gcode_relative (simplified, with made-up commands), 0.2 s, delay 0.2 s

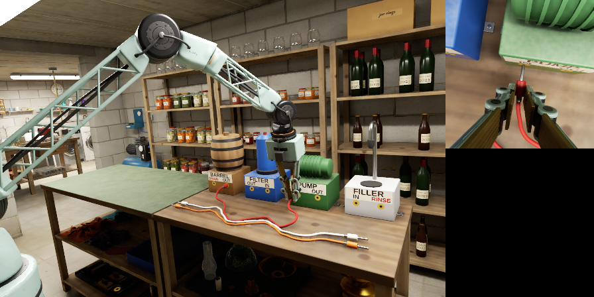R 893 -462 870, 20 0 -98, 0 -100 0, 16. Base. Camera -120 -923 1263, 78 60 -17, 60 -80 -8

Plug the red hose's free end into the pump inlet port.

G91 G1 X9.4 Y-0.4 Z-0.1 A0.0 B0.4 C0.0 S0.0
